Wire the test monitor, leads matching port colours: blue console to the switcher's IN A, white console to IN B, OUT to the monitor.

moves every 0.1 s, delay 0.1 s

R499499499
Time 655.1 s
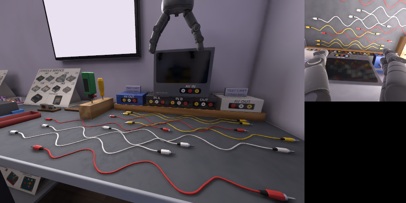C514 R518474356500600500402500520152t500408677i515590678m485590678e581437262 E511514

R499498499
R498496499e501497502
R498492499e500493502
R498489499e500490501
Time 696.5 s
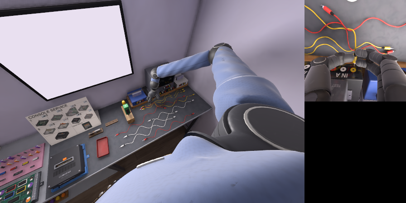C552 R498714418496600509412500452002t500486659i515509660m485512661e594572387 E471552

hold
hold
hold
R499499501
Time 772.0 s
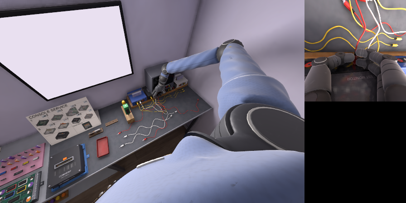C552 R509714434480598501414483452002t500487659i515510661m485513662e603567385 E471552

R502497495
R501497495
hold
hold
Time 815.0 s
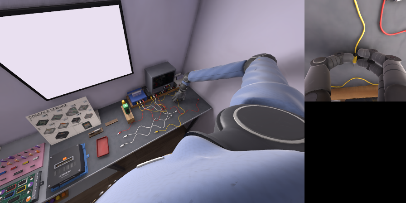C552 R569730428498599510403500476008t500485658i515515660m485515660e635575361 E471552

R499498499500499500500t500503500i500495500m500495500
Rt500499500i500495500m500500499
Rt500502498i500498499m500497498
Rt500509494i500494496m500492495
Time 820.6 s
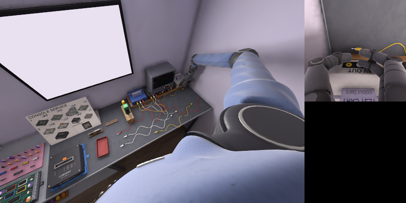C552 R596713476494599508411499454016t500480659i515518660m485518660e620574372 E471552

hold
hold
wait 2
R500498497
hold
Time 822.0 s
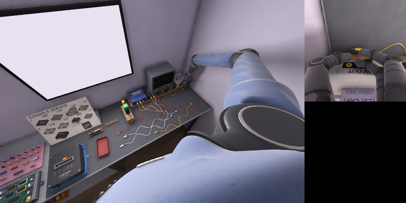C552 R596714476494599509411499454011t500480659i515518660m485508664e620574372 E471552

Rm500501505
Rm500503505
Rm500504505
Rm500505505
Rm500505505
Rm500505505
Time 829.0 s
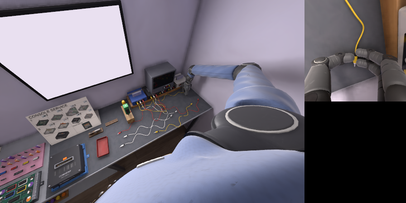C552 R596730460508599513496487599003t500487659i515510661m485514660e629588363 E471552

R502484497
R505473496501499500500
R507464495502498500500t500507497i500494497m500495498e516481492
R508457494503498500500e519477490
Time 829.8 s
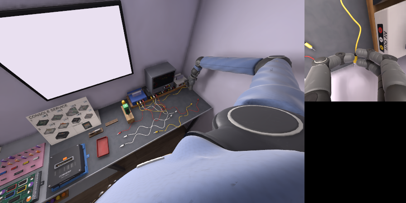C552 R601703459506597522490479597002t500487659i515510661m485514660e643573353 E471552

R508450499505495501500
R508451499505495501500
R509450499506495501500t500510494i500490495m500491496
R508451498506494501500
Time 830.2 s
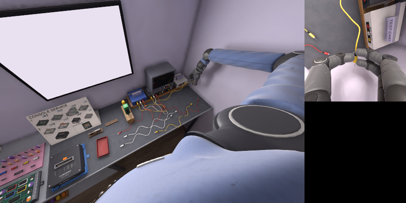C552 R604682459503595530484470594002t500487659i515510661m485514660e653563344 E471552

R508451497507494502500t500511493i500489494m500490495
R507451495507494502500t500512492
R506451494508493501500
R506452492508493501500t500513492i500488493m500489494
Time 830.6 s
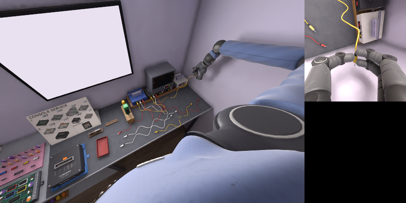C552 R608661458498591540476460589002t500487659i515509661m485513661e662554333 E471552

R507451489509493502500e520482466
R510454483508493502500t500514491m500488494e520483461
R513458477507494502500i500487492m500488493
R515462471506495502500t500515490
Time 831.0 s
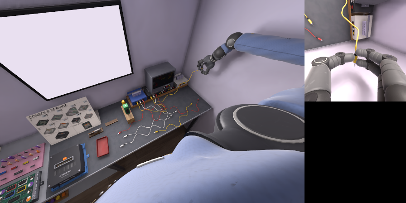C552 R612641453493586551468450580002t500487659i515509661m485513661e670545317 E471552

R516467467505495501500
R517471466504496501500t500516489i500486491m500487492
R516476468503497501500
R512482474502498501500
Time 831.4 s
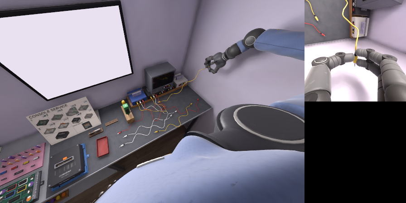C552 R619627440489582557464443574002t500487659i515509661m485513661e677536297 E471552

R508488482502498501500t500517489i500485491m500486492
R504494491
Rt500518487i500484490m500485491
R499499499
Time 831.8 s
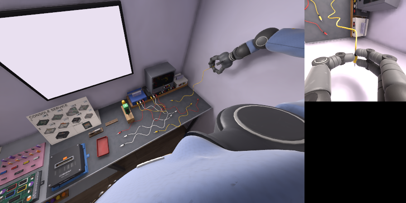C552 R622623434487580558462441572002t500487659i515509661m485513661e679531286 E471552

hold
hold
hold
hold
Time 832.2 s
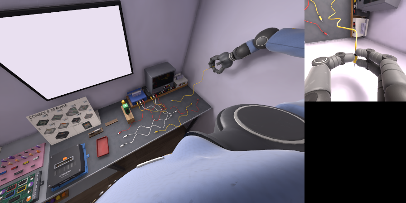C552 R622623434487580558463442572002t500487659i515509661m485513661e679531286 E471552

hold
R498499500499498499500
R497501502499495498500
R496511503498491496500
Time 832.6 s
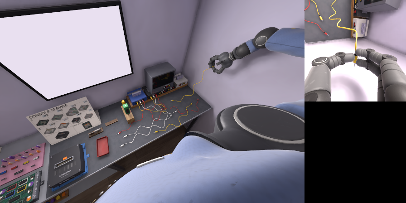C552 R621623434486581557460442572002t500487659i515509661m485513661e679531287 E471552

R496523503497487495500e497507517
R494537502497483493500e495509523
R494547501497481492500e494509526
R493554500496480492500e492511531
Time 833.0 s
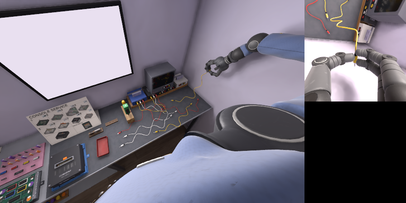C552 R619637436482584550441450563002t500487659i515509661m485513661e678533293 E471552

R492558500496478491500e489515537
R492559501496477490500e487519540
R491557504496477490500
R490554511495476490500
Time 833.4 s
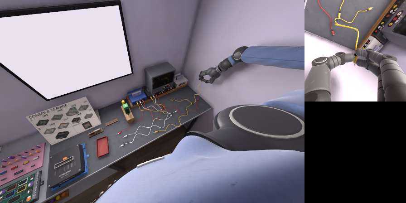C552 R616663437479590538417463541002t500487659i515509661m485513661e673539308 E471552

R488551517495474489500
R486545524495473488500
R486540528495472488500
R486536530495473488500
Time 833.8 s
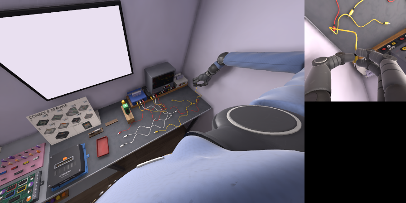C552 R611686445481596522402479506002t500487659i515509661m485513661e664553329 E471552

R485536530495474488500
R485536531495475488500e446538557
R486534533496478489500
R488527535498483491500
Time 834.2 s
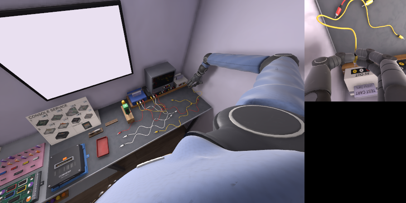C552 R606703458490599509405493469002t500487659i515509661m485513661e646569351 E471552

R491523533499489493500
R494515527500494496500
R496509519500497497500
R498502510
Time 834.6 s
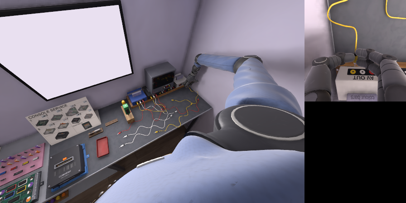C552 R603713471496600505411499454002t500487659i515509661m485513661e626579367 E471552

R499499503501500499500
hold
hold
R498497500
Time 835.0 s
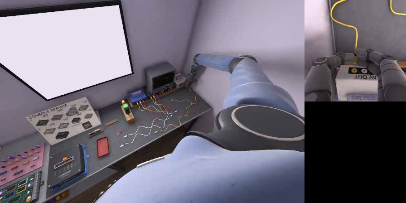C552 R603714473497600505411500454002t500487659i515509661m485513661e622581370 E471552

R497497502
R497497503
R497497503
R497497503
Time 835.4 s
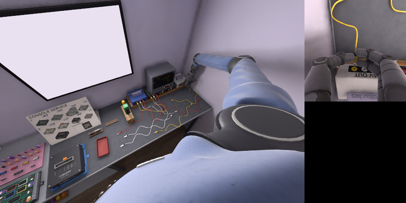C552 R602714475497600505411500454002t500487659i515509661m485513661e621581370 E471552

R497497503
R497499503
R497500503
R496499503
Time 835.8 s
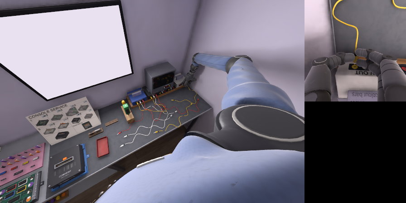C552 R601714477497600505411500454002t500487659i515509661m485513661e618582372 E471552

R497498503
R496497504
R495497506
R494497508
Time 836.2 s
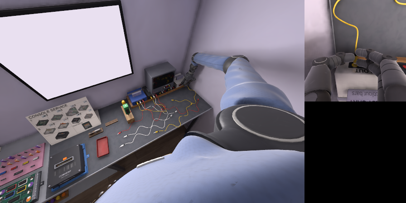C552 R600714479497600505411500454001t500487659i515509661m485513661e615583374 E471552

R494496508
R494497508
R495497507
hold
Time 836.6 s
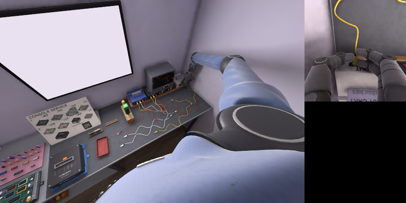C552 R599714481497600505411500453002t500488659i515509661m485514661e612584376 E471552

hold
hold
hold
R495497505
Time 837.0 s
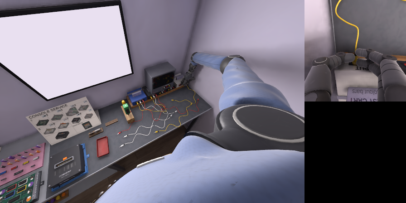C552 R599714481497600505412500453002t500488659i515509661m485514661e612583376 E471552

R494497506
hold
hold
R496497503501501500500t500516489i500486491m500486492
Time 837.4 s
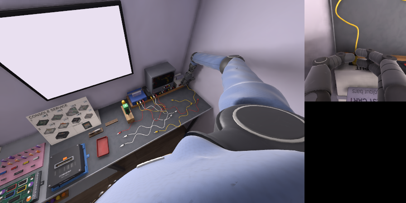C552 R599714482497600505412500453002t500488659i515509661m485514661e611584377 E471552

R498497500t500507494i500495495m500493496
R498497499t500496499i500505498m500501499
Rt500492500i500509498m500505499
R497497499t500491500i500510499m500506500
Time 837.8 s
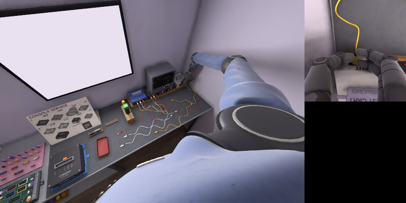C552 R599714481497600506412500453004t500486658i515511660m485514660e613583375 E471552

R497497498501501501500t500495500i500507500m500507500
R497498496502502501500i500502501m500506501
R498499495503502501500m500506502
R498499496503501502500
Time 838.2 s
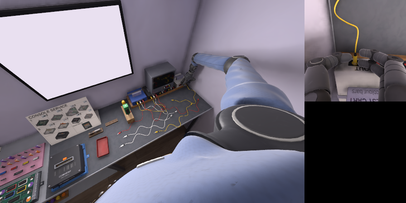C552 R599714480496600508411500454017t500480658i515519660m485519659e616583373 E471552

R500499496
R500499496501500501500
Rm500498500
Rm500497499
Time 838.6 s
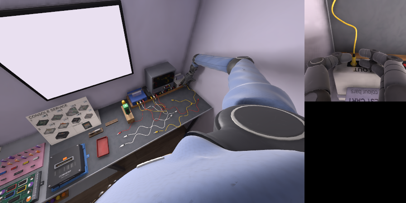C552 R599715479495599511411500455018t500480658i515518660m485522661e620583370 E471552

hold
hold
hold
Rt500504500i500495500m500495500
hold
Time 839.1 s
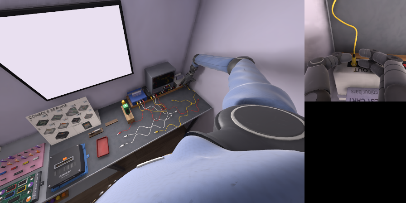C552 R599715479494599511411500455016t500480658i515518660m485519660e620583370 E471552

Rt500504500i500495500m500495500
Rt500504500i500495500m500495500
Rt500500501i500495500m500495500
Rt500498500i500495500m500495500
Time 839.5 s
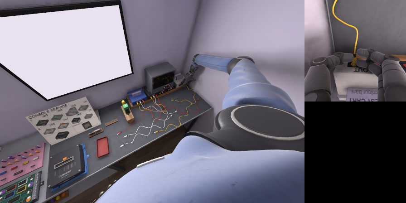C552 R599715479494599511411500455005t500484659i515512660m485513660e620583370 E471552

Ri500495500m500495500
Rt500504498i500498498m500498498
hold
Rt500507498i500499499m500497498
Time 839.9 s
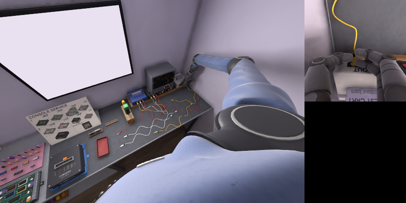C552 R599715479494599511411500454003t500484658i515507659m485510660e621583370 E471552

Ri500498500m500495498
hold
Rt500506497i500497499m500494497
R499498499t500507496i500497498m500493496
R498498501t500508496
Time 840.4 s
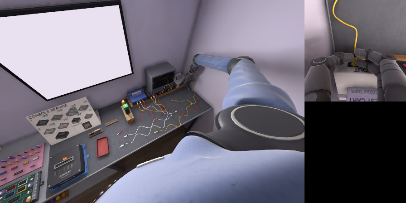C552 R599715479494599511411500455002t500485659i515507659m485511661e620583370 E471552

R497497503i500496498m500492496
R496496504t500508495
R496497504t500509495i500495498m500491496
Ri500495497m500490495
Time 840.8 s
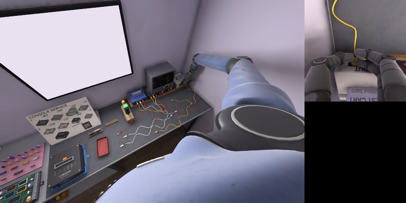C552 R599714480495599510411500455001t500486659i515506659m485512661e619583371 E471552

R496497503
Rt500510494i500494497m500489495
hold
Rt500511493i500493496m500488494
R495496504
R495496505t500512493i500492496
R494496506t500513492m500487493
hold
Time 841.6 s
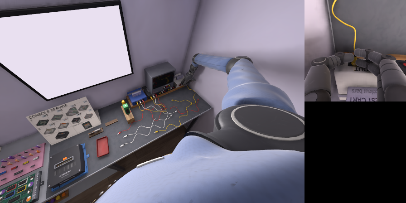C552 R599714480495599510411500455001t500486659i515506659m485512661e618583372 E471552

Rt500514491i500491495m500486492
hold
hold
Rt500515490i500490494m500485491
R493496506
R493496507
Rt500517489i500489493m500483491
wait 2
R496496500t500518488i500488493m500482490
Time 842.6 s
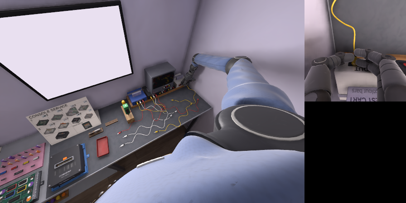C552 R599714481495599510411500455000t500486659i515506659m485512662e618583373 E471552

R500496493
R503496488t500519487i500488493m500481489
R505496485
R505496486t500521485i500488492
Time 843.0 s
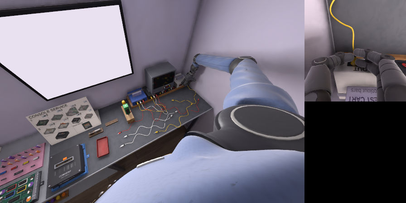C552 R599714478494599511411500455000t500485661i515504659m485510662e622582368 E471552

R503497489i500488492m500482489
hold
Rm500481489
hold
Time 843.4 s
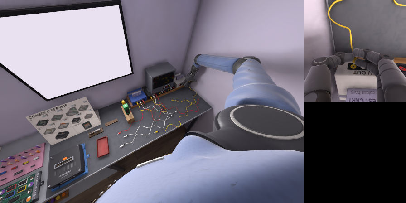C552 R600713476494599511411500455000t500486661i515502659m485511662e625581368 E471552

hold
R499498500
R499498500
hold
